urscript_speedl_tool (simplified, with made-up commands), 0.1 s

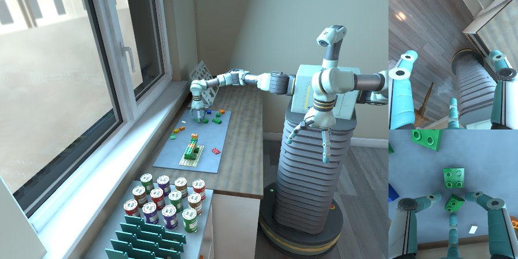R -24 812 1500, 0 100 0, -84 0 -55, 53, tips 0 -35 146, 30 17 147, -30 17 147. L 396 522 712, 0 100 0, -90 0 45, 142, tips 0 82 147, 71 -41 147, -71 -41 147. Base. Camera 841, -4 51 86, 100 7 0

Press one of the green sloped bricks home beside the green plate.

right: speedl(in_tool([0.000, 0.000, 0.000, 0.00, 0.00, 0.00]), a=5)
right: rq_move(180)
right: set_thumb([0.000, 0.055, 0.000])
right: set_index([-0.057, -0.031, 0.000])
right: set_middle([0.051, -0.031, 0.000])
left: speedl(in_tool([0.000, 0.000, 0.000, 0.00, 0.00, 0.00]), a=5)
left: rq_move(0)
left: set_thumb([0.000, 0.000, 0.000])
left: set_index([0.000, 0.000, 0.000])
left: set_middle([0.000, 0.000, 0.000])
set_base([0.000, 0.000, 0.00])
